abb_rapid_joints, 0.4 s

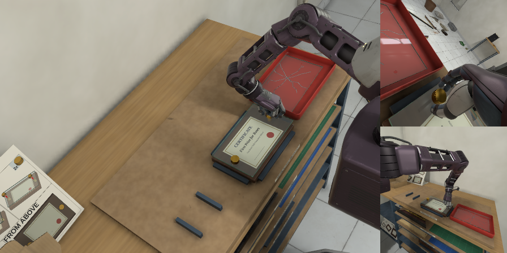R joints 97 29 -142 78 -59 81 10, 434 -252 69, 0 1 -100, -93 -37 0, 34, tips 13 16 105, 20 62 105, 5 62 105, -9 34 55, -18 33 50. Torso joints 765. Base. Camera 17 500 1089, 47 -43 -77, -79 -59 -15
MoveAbsJ [96.7,29.1,-142.3,77.5,-58.8,80.5,10.1], vmax, fine, tool0;
g_MoveTo 34.0;
Set_thumb [12.5,15.7,104.5];
Set_index [20.1,62.2,105.3];
Set_middle [4.9,62.4,105.2];
Set_ring [-8.5,33.6,55.2];
Set_little [-18.0,32.7,50.1];
Set_torso [765.3];
Set_base [0.0,0.0,0.0];

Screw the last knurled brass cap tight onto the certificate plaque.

MoveAbsJ [102.5,26.8,-147.5,99.7,-91.2,74.2,-6.6], vmax, fine, tool0;
g_MoveTo 33.9;
Set_thumb [12.7,15.1,104.6];
Set_index [20.2,62.9,105.3];
Set_middle [4.9,62.7,105.2];
Set_ring [-8.6,33.7,54.7];
Set_little [-17.8,32.8,50.2];
Set_base [0.0,-0.1,0.0];
